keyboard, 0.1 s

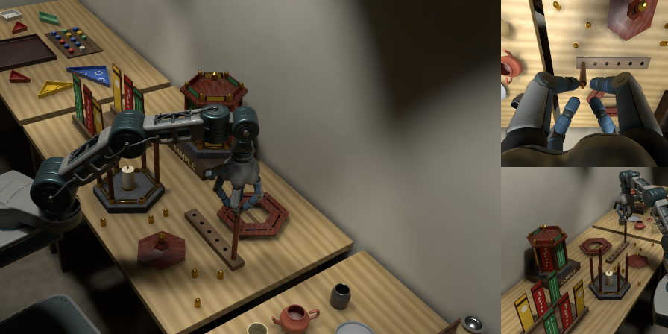R 44 1029 1198, -1 100 0, 16 0 99, 32, tips 0 -26 157, 25 0 157, 0 26 157, -25 0 157. Base. Camera 1269, 5 60 80, 100 -8 0

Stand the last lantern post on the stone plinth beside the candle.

> f1 x1
